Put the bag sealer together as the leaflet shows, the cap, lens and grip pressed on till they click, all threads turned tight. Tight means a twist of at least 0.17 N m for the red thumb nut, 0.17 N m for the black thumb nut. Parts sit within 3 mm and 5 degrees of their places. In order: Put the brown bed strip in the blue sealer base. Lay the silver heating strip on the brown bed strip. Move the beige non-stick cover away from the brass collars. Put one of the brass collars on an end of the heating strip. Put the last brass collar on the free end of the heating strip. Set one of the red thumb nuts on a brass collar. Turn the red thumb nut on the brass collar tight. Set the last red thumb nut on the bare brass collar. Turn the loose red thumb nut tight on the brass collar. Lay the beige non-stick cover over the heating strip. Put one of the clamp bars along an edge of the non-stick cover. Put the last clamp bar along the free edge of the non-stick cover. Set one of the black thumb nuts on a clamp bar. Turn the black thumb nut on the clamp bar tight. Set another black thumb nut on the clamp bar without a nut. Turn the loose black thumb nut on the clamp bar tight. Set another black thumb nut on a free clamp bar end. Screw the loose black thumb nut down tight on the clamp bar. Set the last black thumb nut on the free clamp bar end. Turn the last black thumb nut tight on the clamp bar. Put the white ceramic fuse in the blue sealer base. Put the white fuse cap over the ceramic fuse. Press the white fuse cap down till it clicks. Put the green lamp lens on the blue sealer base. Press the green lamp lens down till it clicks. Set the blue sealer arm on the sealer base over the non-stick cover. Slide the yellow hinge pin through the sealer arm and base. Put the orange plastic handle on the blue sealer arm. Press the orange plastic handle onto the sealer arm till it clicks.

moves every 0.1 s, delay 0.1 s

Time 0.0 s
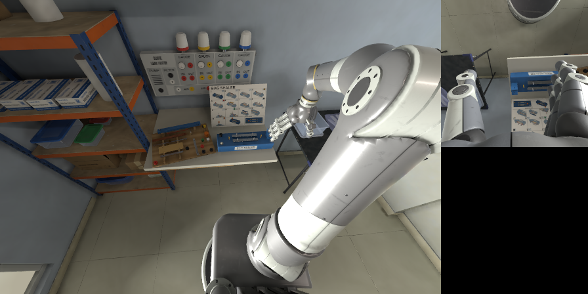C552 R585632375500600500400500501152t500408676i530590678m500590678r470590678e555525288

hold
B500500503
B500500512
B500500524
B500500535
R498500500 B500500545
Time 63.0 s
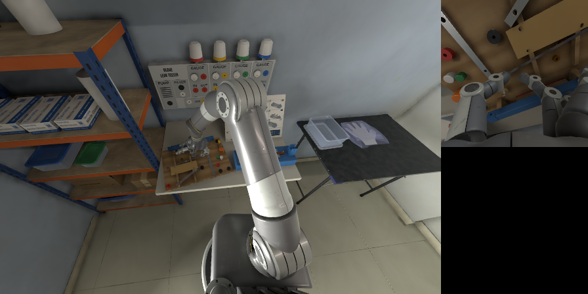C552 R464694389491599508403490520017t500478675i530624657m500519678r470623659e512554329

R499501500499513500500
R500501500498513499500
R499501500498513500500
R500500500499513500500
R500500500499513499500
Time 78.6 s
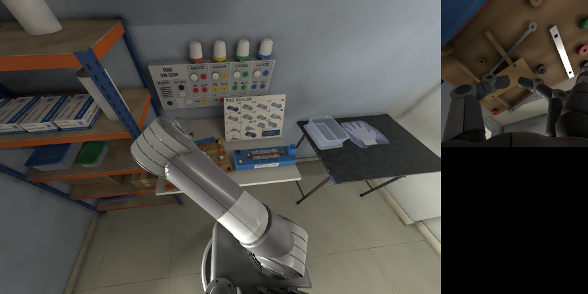C552 R454693376503600499591496459012t500480658i530625657m500516660r470622660e470564300

R498501510500522500500t500501499i500499500m500499499r500503497
R498501510500521500500t500502501i500501499m500502501r500504496
R498501510500521501500t500501501
R499501509500521500500r500505496
R499501509500519500500r500503497
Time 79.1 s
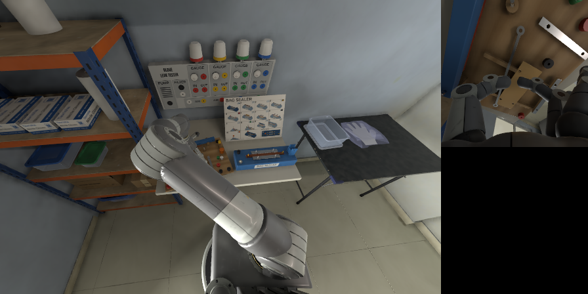C552 R452693382503600497566496425011t500481658i530625657m500516660r470622660e466570302

R499501507500516500500r500504497
R499501505501512500500r500501499
R500501503501507500500
R500500502500503500500
Rr500502498
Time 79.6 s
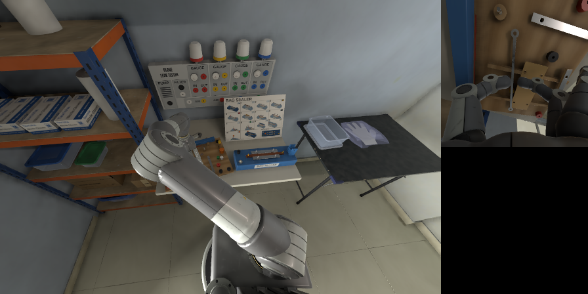C552 R452694384502600497550496413011t500481658i530625657m500516660r470622659e464574303

hold
hold
R500503499
R500508499500500501500
R500514500
R500517500
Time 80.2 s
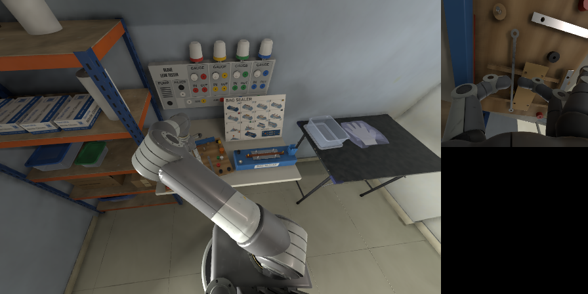C552 R452696384502600497550497413011t500481658i530625657m500516660r470622659e464575304

R500516500
R501513500
R501508500
R500505500
Rr500502498
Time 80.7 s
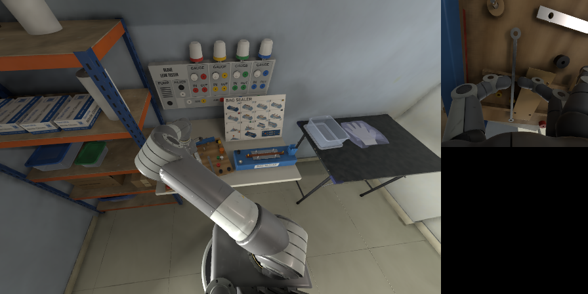C552 R452703384502600497550497413011t500482658i530625657m500516660r470623659e463579305

Rr500502498
Rt500504500m500496500
Rm500495500
Rt500504500m500495500
Rt500503501m500495500
Rt500503501m500495500
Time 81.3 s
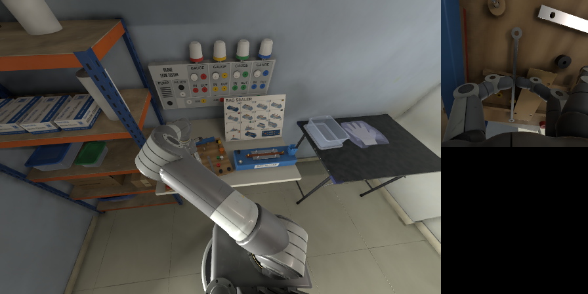C552 R452703385501600497550497413002t500486657i530625657m500511660r470623659e463579305

Rt500503501
R501502499t500499500m500499499
Rt500501499i500497502m500496498r500501499
Rt500502498i500493506m500494496r500497503
Rt500503498i500493506r500493506
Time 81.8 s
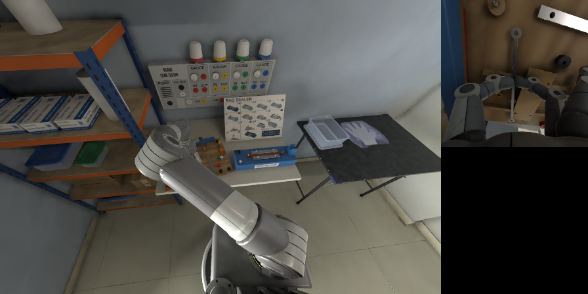C552 R452703384501600497550497413000t500487657i530622659m500509660r470621660e463579305

Ri500492506m500493496r500491507
Ri500492506r500491507
Ri500492506r500493505
Ri500492505r500493505
Ri500492505
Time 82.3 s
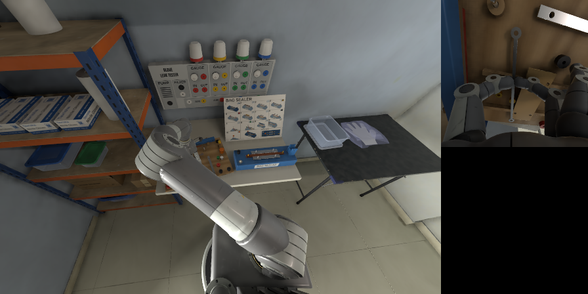C552 R452703384502600497550496413000t500486657i530610668m500509660r470614666e463579305

Ri500492505r500494504
Ri500492505
Ri500492504r500494504
Ri500495502r500492505
Ri500497501
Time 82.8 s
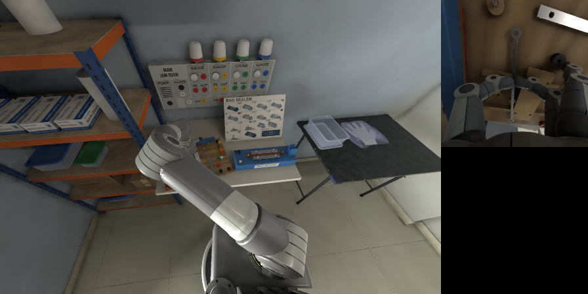C552 R452703384502600496549496413000t500486657i530598675m500509660r470613667e463579306

Ri500496501r500492505
hold
hold
Rr500492505
hold
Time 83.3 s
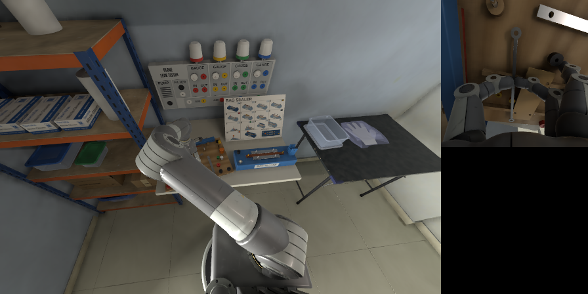C552 R452703384502600496549495413000t500486657i530594676m500509660r470612667e463579306

hold
R501500500
R501499500
R500496501r500492505
R500494501
R501493500m500494497r500493504
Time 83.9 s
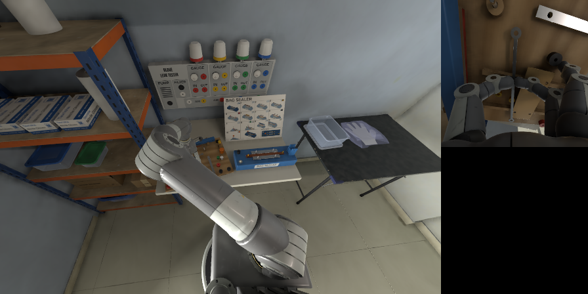C552 R452702384502600496549496413000t500486657i530594676m500509660r470606671e463578305

R501491499
R500490500r500496502
R500490500
R500492500t500504498r500497501
R500495500
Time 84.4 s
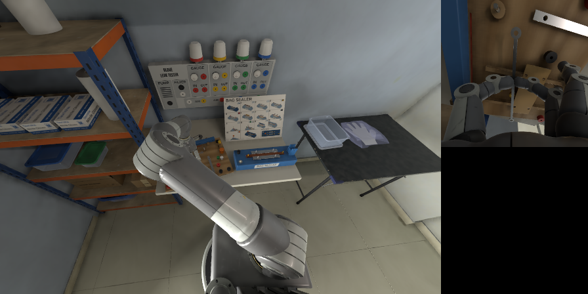C552 R452697384501600497550497413000t500486657i530594676m500509660r470600674e464575303

R500498500r500497501
R500499500m500493496r500496501
hold
hold
R500496500
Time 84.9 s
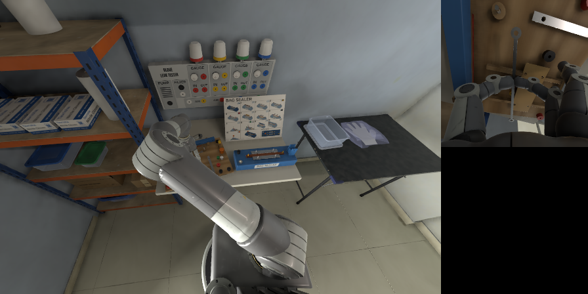C552 R452696384502600497550497413000t500486657i530594676m500509660r470594676e464574303

R501492500
R503485500
R507479500500501500500
R515475500500502500500
R525475500500503500500
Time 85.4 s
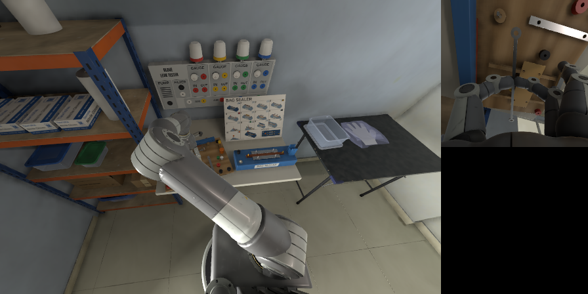C552 R454688384501600497549497413000t500486657i530594676m500509660r470594676e467568301

R536480500500504500500
R545487501500504500500
R550494501500504500500
R552498500500505500500e513490507
R553499501500505500500
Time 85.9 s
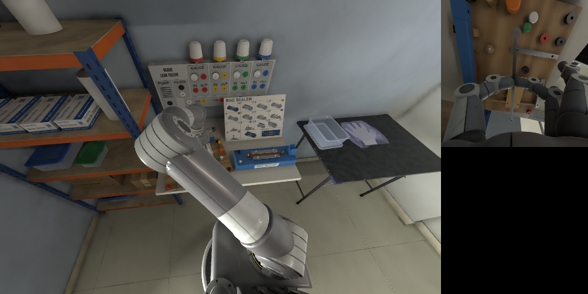C552 R477680384501600498542498409000t500486657i530594676m500509660r470594676e475559302

R553500501500505500500
R554500501500505499500
R553500500500505499500
R553500501501505500500
R553500501501505500500
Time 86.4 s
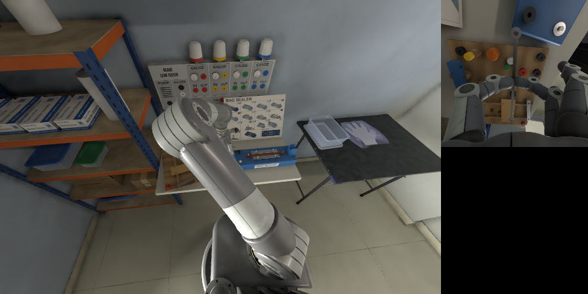C552 R507680385500600499533499406000t500486657i530594676m500509660r470594676e485554310

R554500500500505500500
R553500500500505500500
R553500501500505499500
R553500501500505499500
R553500501501505500500
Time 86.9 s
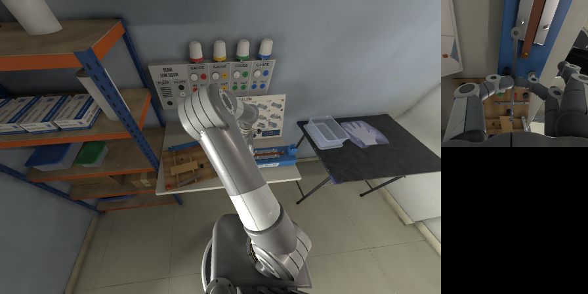C552 R537681386500600499524499403000t500486657i530594676m500509660r470594676e497553319

R553500500501505500500
R553500500500505499500
R552500501500504499500
R546501501501504500500
R539501500501504500500
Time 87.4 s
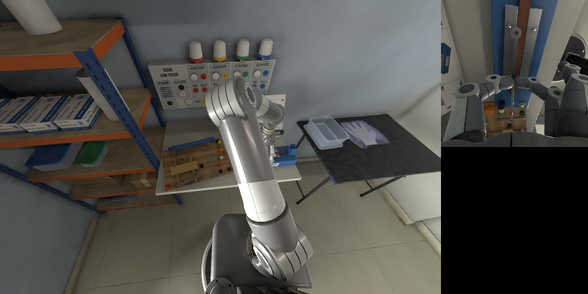C552 R566681386500600500515500401000t500486657i530594676m500509660r470594676e512555329

R528501500
R516501500500501499500
R507500500
hold
hold
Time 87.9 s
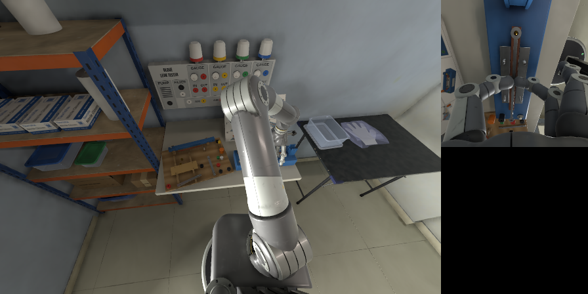C552 R577681386500600500512500401000t500486657i530594676m500509660r470594676e516556332

hold
R500503500
R500506500500501500500
R500508500
R500509500
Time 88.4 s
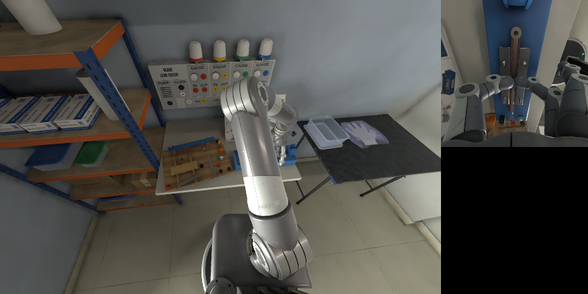C552 R577684386500600500511500401000t500486657i530594676m500509660r470594676e516557333

R500509500
R500508500
R500508500
R500508500
R500507500
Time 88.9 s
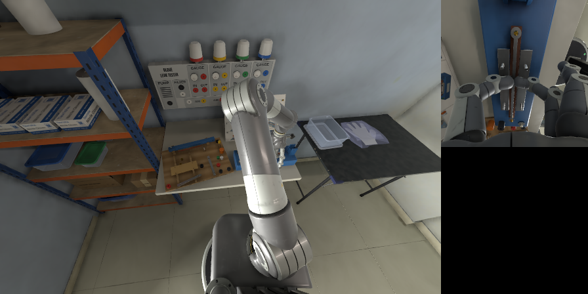C552 R577688386500600500511500401000t500486657i530594676m500509660r470594676e516560336

R500505500
hold
hold
Rt500503499m500495498
Rt500501499m500498499
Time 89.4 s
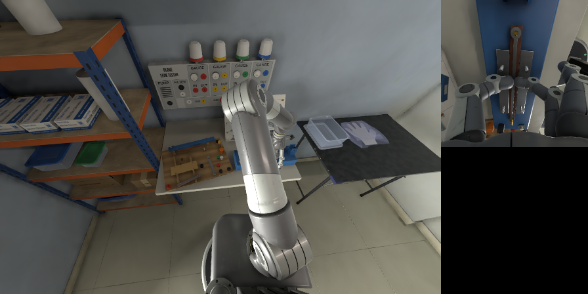C552 R577690386500600500511500401000t500486657i530594676m500508660r470594676e517560336

Rt500499500m500501500
Rt500498500m500502500
Rt500496500m500504500
Rt500495500m500505500
Rt500491500i500513493m500512500r500514493
